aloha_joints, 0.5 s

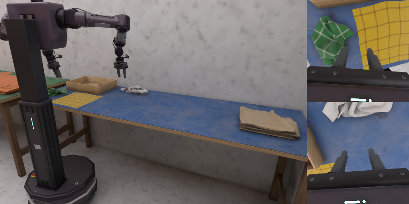R joints 82 71 -110 101 -57 -13 136, 440 -374 176, 13 -2 -99, -31 -95 -2, 50. L joints 53 61 -90 127 -56 -31 117, 316 140 172, 12 -23 -97, -43 -89 15, 43. Torso joints 909. Base. Camera -1150 -1039 576, 91 23 -35, 24 -97 0
[0.933, 1.065, -1.566, 2.211, -0.971, -0.547, 2.034, 0.39, 1.428, 1.237, -1.918, 1.765, -0.994, -0.222, 2.369, 0.45, 0.909, 0.000, 0.000, 0.000]

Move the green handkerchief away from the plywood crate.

[1.173, 1.119, -1.787, 2.224, -1.096, -0.477, 2.283, 0.39, 1.428, 1.237, -1.918, 1.766, -0.994, -0.222, 2.369, 0.45, 0.908, 0.000, 0.000, 0.000]
